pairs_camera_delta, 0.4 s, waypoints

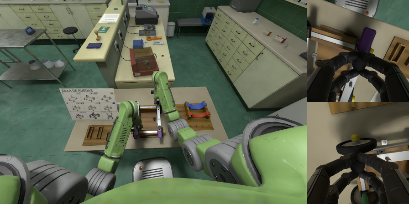R 36 -1 812, 0 55 83, -10 83 -55, 0, tips 19 -7 146, 18 5 145, -18 7 146, -18 -5 146. L -117 174 692, 0 56 83, -95 26 -17, 0, tips 19 6 146, 18 -6 146, -18 -4 144, -18 10 145. Base. Head -8 56. Camera 821, 0 -56 -83

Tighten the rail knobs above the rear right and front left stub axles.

R: position x=+0 y=-1 z=-1 rotation rx=-0.4 ry=+26.7 rz=+39.3 thumb thumb_x=-1 thumb_y=+7 thumb_z=-3 index index_x=+0 index_y=-10 index_z=-5 middle middle_x=+0 middle_y=-12 middle_z=-5 ring ring_x=+0 ring_y=+13 ring_z=-6 | L: position x=+0 y=-1 z=-1 rotation rx=+0.1 ry=+27.0 rz=+40.3 thumb thumb_x=-1 thumb_y=-7 thumb_z=-3 index index_x=+0 index_y=+12 index_z=-5 middle middle_x=+0 middle_y=+8 middle_z=-3 ring ring_x=+0 ring_y=-11 ring_z=-5 | head pan=+0.1 tilt=+0.0
